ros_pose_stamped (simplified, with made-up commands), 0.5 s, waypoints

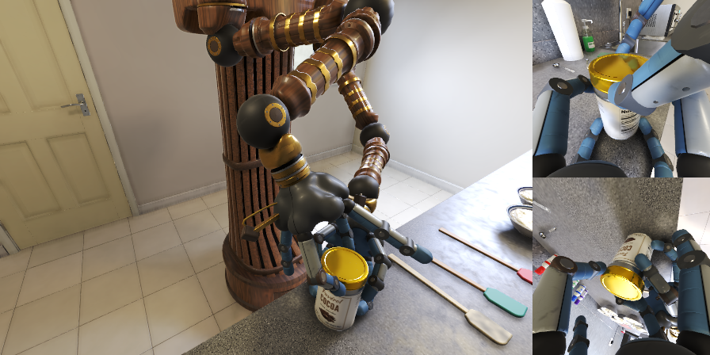R 749 -369 135, 47 27 -84, -50 87 0, 77, tips 0 -49 178, 119 0 176, 0 48 178, -125 0 173. L 747 -362 54, 48 -84 -27, -52 -51 68, 98, tips 0 61 179, 62 -3 179, 6 -56 178, -56 5 178. Camera 921 -648 481, -72 49 -49, 56 83 -1
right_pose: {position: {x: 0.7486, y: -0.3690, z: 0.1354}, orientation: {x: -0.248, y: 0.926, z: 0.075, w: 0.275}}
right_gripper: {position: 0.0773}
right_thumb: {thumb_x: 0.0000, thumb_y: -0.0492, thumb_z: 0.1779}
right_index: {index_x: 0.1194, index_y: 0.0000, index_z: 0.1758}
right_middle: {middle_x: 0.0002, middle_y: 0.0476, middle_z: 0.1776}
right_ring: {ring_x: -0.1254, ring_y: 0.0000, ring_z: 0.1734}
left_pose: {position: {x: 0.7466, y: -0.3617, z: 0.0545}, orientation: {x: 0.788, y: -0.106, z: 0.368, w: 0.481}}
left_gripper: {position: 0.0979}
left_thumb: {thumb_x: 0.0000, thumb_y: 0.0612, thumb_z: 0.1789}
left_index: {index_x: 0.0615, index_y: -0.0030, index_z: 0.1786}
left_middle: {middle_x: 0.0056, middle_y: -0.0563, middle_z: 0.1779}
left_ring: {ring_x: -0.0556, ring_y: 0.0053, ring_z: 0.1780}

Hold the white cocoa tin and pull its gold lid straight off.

right_pose: {position: {x: 0.7491, y: -0.3694, z: 0.1826}, orientation: {x: -0.248, y: 0.926, z: 0.075, w: 0.275}}
right_gripper: {position: 0.0618}
right_thumb: {thumb_x: 0.0000, thumb_y: -0.0168, thumb_z: 0.1641}
right_index: {index_x: 0.1175, index_y: 0.0000, index_z: 0.1768}
right_middle: {middle_x: 0.0000, middle_y: 0.0045, middle_z: 0.1558}
right_ring: {ring_x: -0.1294, ring_y: 0.0000, ring_z: 0.1706}
left_pose: {position: {x: 0.7471, y: -0.3622, z: 0.0503}, orientation: {x: 0.786, y: -0.105, z: 0.371, w: 0.484}}
left_gripper: {position: 0.0834}
left_thumb: {thumb_x: 0.0000, thumb_y: 0.0465, thumb_z: 0.1759}
left_index: {index_x: 0.0429, index_y: 0.0003, index_z: 0.1753}
left_middle: {middle_x: 0.0003, middle_y: -0.0431, middle_z: 0.1751}
left_ring: {ring_x: -0.0419, ring_y: 0.0002, ring_z: 0.1751}
